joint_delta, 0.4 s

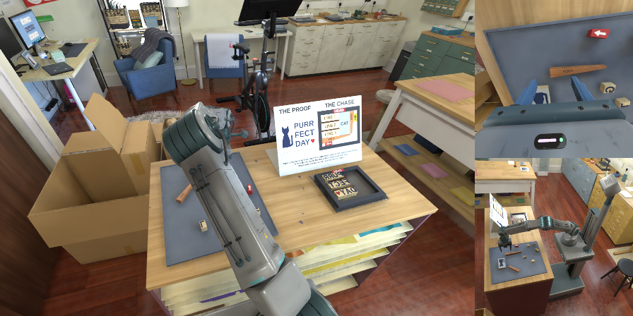R joints -24 54 -42 80 38 61 66, 663 -10 84, -1 0 -100, -100 1 1, 70. Torso joints 560. Base. Camera 4 126 719, 72 -21 -67, -29 -96 0

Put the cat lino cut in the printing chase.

R477575518341502560620500 B500500500
